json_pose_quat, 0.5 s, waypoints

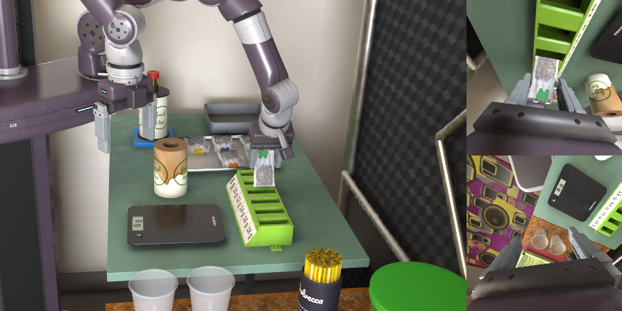R 344 48 281, 0 0 -100, 0 100 0, 94. L 363 433 127, -35 25 -90, -57 -82 0, 53. Base. Camera 1303 -617 793, -64 64 -42, 69 72 5
{"right": {"position": [0.344, 0.048, 0.281], "rotation": [0.000, 0.000, 1.000, -0.001], "gripper": 0.094}, "left": {"position": [0.363, 0.433, 0.127], "rotation": [0.067, -0.931, 0.290, 0.212], "gripper": 0.053}, "base": [0.000, 0.000, 0.000]}

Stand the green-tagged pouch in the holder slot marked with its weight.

{"left": {"position": [0.362, 0.426, 0.104], "rotation": [0.066, -0.934, 0.289, 0.198]}, "base": [0.000, 0.000, -0.001]}
